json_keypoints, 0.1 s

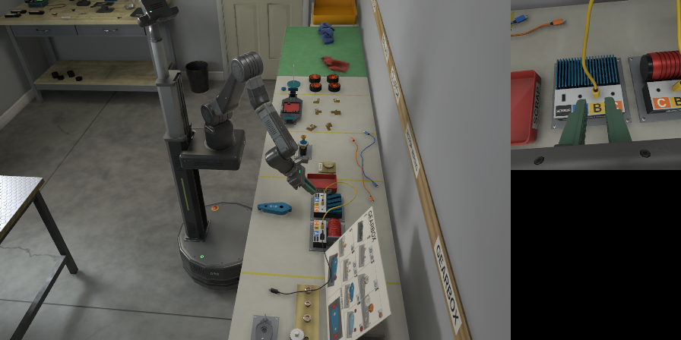R 531 -377 125, 67 -2 -74, -1 -100 2, 20. Base. Camera 511 -1749 1350, -12 77 -63, 99 12 -5
{"arm": {"points": [450.0, -374.6, 214.2, 530.8, -357.3, 125.0, 530.2, -397.4, 125.7]}, "base": [0.0, 0.0, 0.000]}

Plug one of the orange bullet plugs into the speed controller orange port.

{"arm": {"points": [452.9, -368.2, 264.6, 531.6, -352.0, 173.3, 531.7, -392.0, 175.1]}}
